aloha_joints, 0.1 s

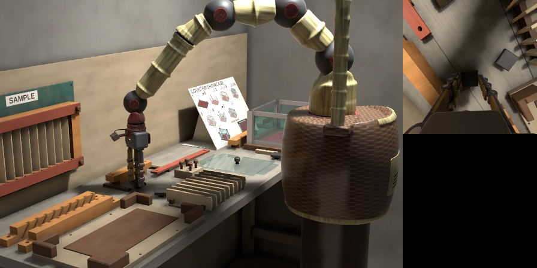R joints -24 44 38 59 0 39 150, 655 285 895, 0 0 -100, -82 57 0, 43. Torso joints 391. Base. Camera -380 1958 1556, 41 -88 -25, -91 -42 -1
[-0.427, 0.775, 0.659, 1.022, -0.002, 0.675, 2.611, 0.32, 0.391, 0.000, 0.000, 0.000]

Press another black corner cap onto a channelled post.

[-0.423, 0.720, 0.655, 1.054, -0.002, 0.704, 2.606, 0.25, 0.391, 0.000, 0.000, 0.000]
